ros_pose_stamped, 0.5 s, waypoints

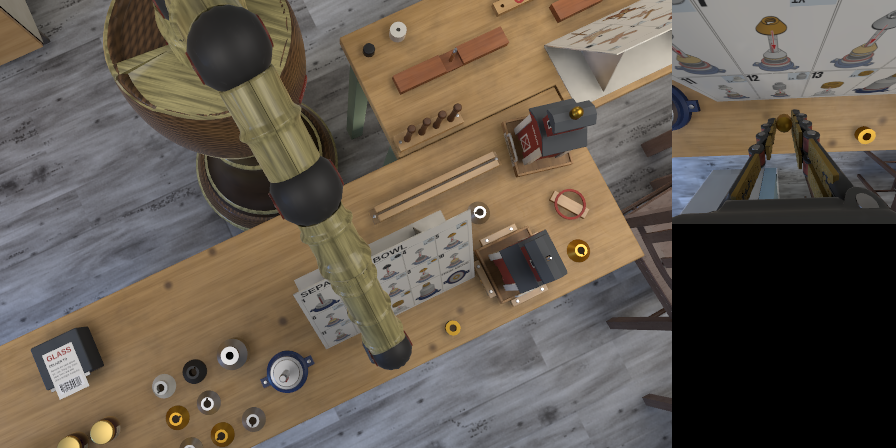R 511 -507 76, 1 -1 -100, 77 63 0, 24. Base. Camera 384 -429 1511, -3 12 -99, 97 24 0
pose: {position: {x: 0.5110, y: -0.5066, z: 0.0756}, orientation: {x: 0.429, y: 0.903, z: -0.001, w: 0.007}}
gripper: {position: 0.0239}
base: {forward: 0.0000, left: 0.0000, turn_left: 0.000}

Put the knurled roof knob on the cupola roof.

pose: {position: {x: 0.5869, y: -0.4440, z: 0.1663}, orientation: {x: 0.146, y: 0.989, z: 0.003, w: 0.000}}
gripper: {position: 0.0000}
base: {forward: 0.0001, left: 0.0001, turn_left: 0.000}
